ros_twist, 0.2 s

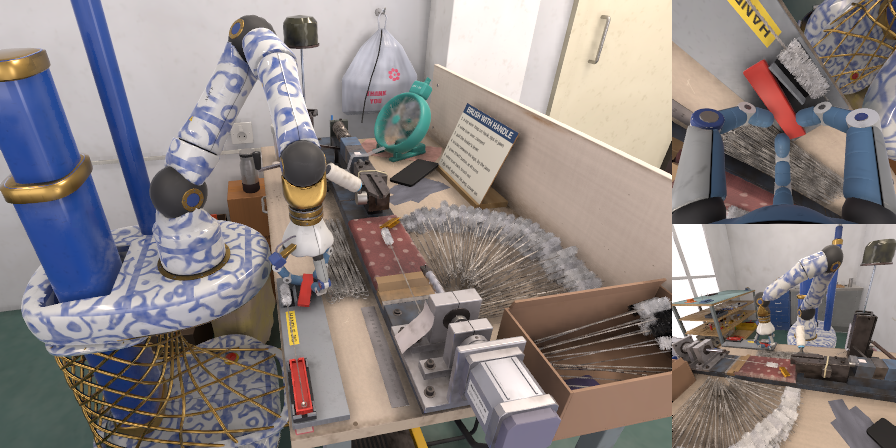R 302 -189 776, 1 0 -100, -32 95 0, 27, tips 0 -21 132, 20 12 132, -18 8 131. Camera 239 -818 1294, 15 84 -52, 98 -19 -1

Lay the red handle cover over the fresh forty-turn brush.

twist: {linear: {x: -0.003, y: -0.007, z: 0.060}, angular: {x: 0.00, y: 0.00, z: 0.00}}
gripper: {position: 0.012}
thumb: {thumb_x: 0.000, thumb_y: 0.000, thumb_z: 0.000}
index: {index_x: -0.006, index_y: -0.004, index_z: -0.005}
middle: {middle_x: 0.000, middle_y: 0.000, middle_z: 0.000}
